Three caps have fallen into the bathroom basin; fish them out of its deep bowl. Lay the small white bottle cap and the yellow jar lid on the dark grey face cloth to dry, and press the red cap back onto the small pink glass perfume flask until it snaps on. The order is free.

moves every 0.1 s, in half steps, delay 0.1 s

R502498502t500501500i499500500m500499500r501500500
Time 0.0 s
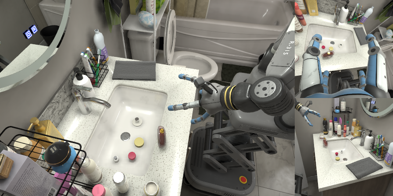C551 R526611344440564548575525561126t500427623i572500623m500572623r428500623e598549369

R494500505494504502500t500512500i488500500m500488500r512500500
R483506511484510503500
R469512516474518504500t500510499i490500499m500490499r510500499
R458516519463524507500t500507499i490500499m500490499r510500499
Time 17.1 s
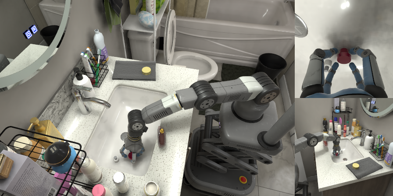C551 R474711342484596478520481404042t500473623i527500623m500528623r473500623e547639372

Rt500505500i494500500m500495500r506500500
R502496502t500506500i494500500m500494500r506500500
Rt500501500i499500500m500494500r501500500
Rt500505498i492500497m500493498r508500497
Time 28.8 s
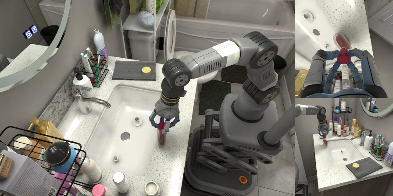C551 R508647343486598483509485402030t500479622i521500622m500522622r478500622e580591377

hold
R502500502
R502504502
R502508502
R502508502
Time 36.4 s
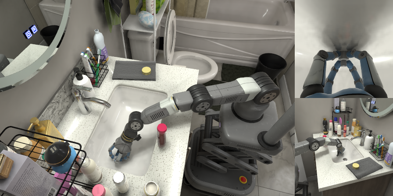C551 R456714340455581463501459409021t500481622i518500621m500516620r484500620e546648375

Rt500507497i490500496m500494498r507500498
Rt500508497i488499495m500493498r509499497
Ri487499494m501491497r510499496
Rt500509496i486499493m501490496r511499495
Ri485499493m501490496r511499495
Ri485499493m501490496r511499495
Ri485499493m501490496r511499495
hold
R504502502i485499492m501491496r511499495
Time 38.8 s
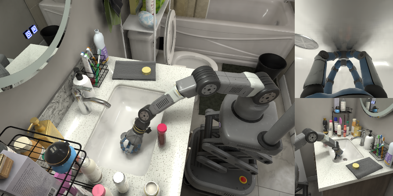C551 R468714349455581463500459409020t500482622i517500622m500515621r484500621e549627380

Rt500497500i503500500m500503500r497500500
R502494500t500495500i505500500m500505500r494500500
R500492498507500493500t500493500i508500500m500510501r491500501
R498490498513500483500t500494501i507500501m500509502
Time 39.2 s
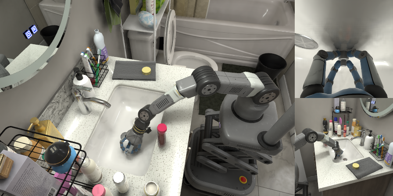C551 R468713349456582464500460409027t500478622i521500622m500519621r480500621e549628379

R496496500520500478500
R496500502520500476500r497500501
R498500502516500481500
R500500502511502489500
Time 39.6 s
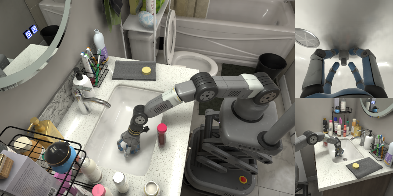C551 R467713349471592475495473404039t500473623i526500623m500526623r474500623e547637376

Ri501500500
Rm500501500
hold
hold
R502498500t500502499i497500499m500497499r503500499
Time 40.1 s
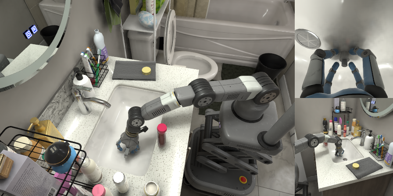C551 R467714349474594479493476403040t500473623i527500623m500527623r474500623e546640375

R502502498t500505499i492500498m500492498r508500498
R502502498t500504500i496500500m500496500r504500500
R502502500t500502499i497500499m500497499r503500499
Rt500500501i500500501m500500501r499500501
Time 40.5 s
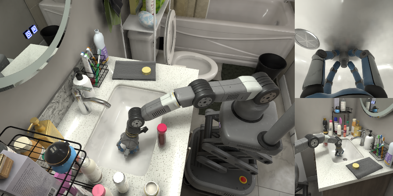C551 R467715349474594479493476403031t500477622i522500622m500522622r478500622e546641375

Rt500502499i496500499m500496499r504500499
Rt500506498i491500497m500491497r509500497
R504498500t500509496i487500494m500487494r514500494
Rt500508497i488500495m500488495r512500495
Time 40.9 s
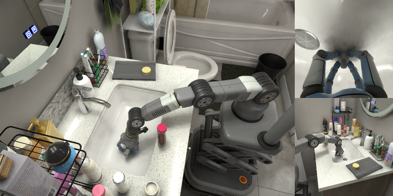C551 R467715349474594479493476403023t500481621i518500621m500518621r482500621e546640375

R502498500
Rr511500495
hold
hold
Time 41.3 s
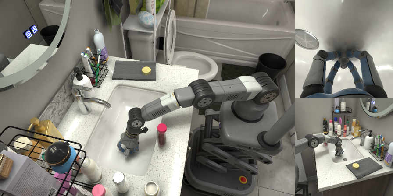C551 R467715349474594479493476403022t500482621i518500621m500517621r482500621e546641375

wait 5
R506474504500502500500
R507450511500504500500
R510428525500510502500
R511416543500516502500
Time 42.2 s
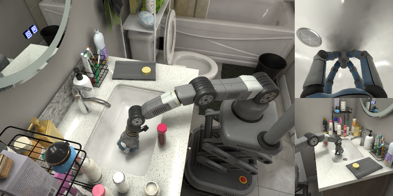C551 R468708350473594479491476403022t500482621i518500621m500517621r482500621e548632376

R511414559500520500500
R510422571500520500500
R508428579500520502500
R507432583500520502500
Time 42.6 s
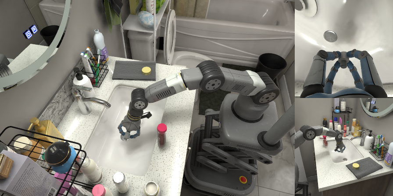C551 R469691364469594483477476406022t500482621i518500621m500517621r482500621e553617383

R507436585500520500500
R505438587500520500500
R505442589500520502500
R505444591500520502500
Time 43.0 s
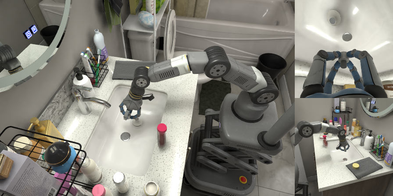C551 R470677382466593488463475410022t500482621i518500621m500517621r482500621e558610391

R507448593500520502500
R507450593500520502500
R504454595500520502500
R504458597500520502500
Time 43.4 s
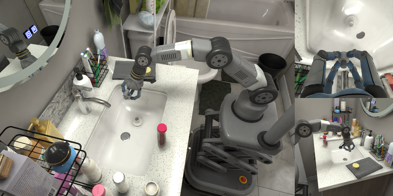C551 R471667403463593493451474417022t500482621i518500621m500517621r482500621e560608398

R504464601500520502500
R504470601500520502500
R506480603500520502500
R506490603502520502500
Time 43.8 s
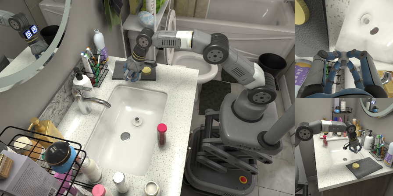C551 R472660425461592498439473425022t500482621i518500621m500517621r482500621e559612407

R504508597502518502500
R503526585500518502500
R503540556500516502500
R504546528500512502500
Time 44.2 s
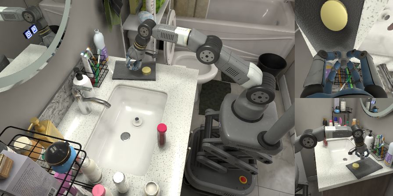C551 R472663444460592503430472435022t500482621i518500621m500517621r482500621e557620415

R503538510
R502526504
R502514500
hold
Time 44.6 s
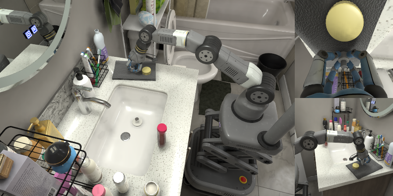C551 R472671447460592504428471437022t500482621i518500621m500517621r482500621e558619416

hold
hold
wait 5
R502498498t500503499i494500498m500495498r506500498
Rt500501500i499500500m500499500r501500500
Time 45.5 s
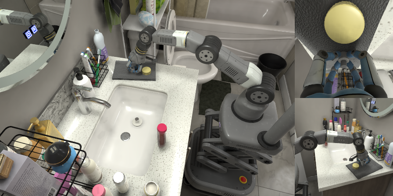C551 R472672446460592505428471437023t500481621i518500621m500517621r482500621e558619415

R502498500t500498500i502500500m500502500r498500500
Rt500496500i504500500m500504500r496500500
Rt500495500i505500500m500504500r495500500
Rt500497500
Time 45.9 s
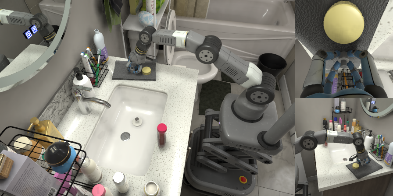C551 R472672446460592505428472437030t500477622i522500622m500521621r479500621e558619415

Rt500496501i504500501m500505501r495500501
Rt500497501i504500501m500505501r496500501
Rt500496501i504500501m500505501r496500501
Rm500504501r497500501
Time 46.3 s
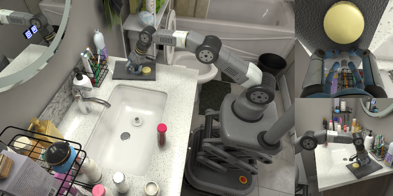C551 R472672446460592505428472437039t500474622i526500622m500526622r474500622e558619415

R502496500
R502494500
R504482500t500495500i506500500m500506500r494500500
R508464501
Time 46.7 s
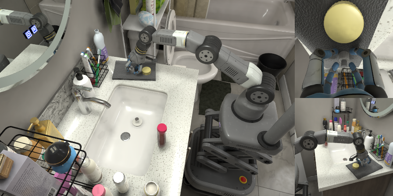C551 R472670446460592504428472437045t500471623i528500623m500529623r471500623e558619415

R512448499502500504500t500488500i512500500m500512500r488500500
R514438499501500510500t500488500i512500500m500512500r488500500
R514436497502500520500
R516440497504500528500
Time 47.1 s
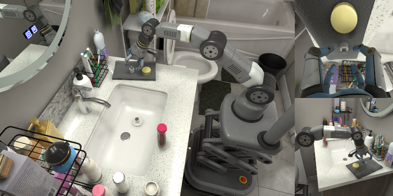C551 R474658446453588506430466437069t500458623i541500623m500541623r459500623e563609414

R518442497503500534500
R516442497503500536500
R516446499503500534500
R514452499504500530500
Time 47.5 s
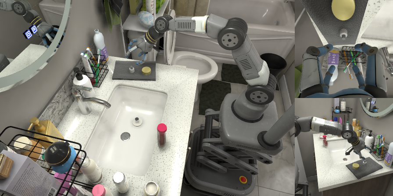C551 R477646446432573508441451436073t500457623i543500623m500543623r457500623e576596409

R512462499504500524500
R510472499503500518500
R506482500501500510500
hold
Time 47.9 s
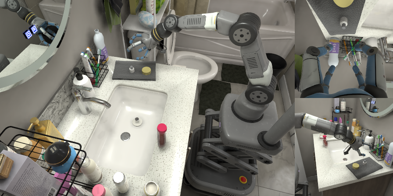C551 R478639446422562510448445435073t500457623i543500623m500543623r457500623e582592407

R502496500
hold
hold
hold
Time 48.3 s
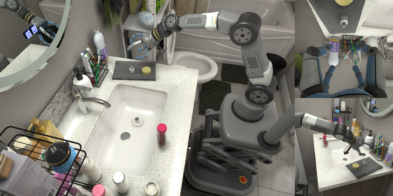C551 R478639446422562510448445435073t500457623i543500623m500543623r457500623e582592407

hold
hold
hold
hold
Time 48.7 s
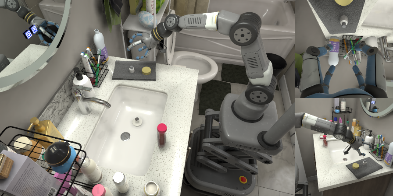C551 R478639446422562510448445435073t500457623i543500623m500543623r457500623e582592407

done
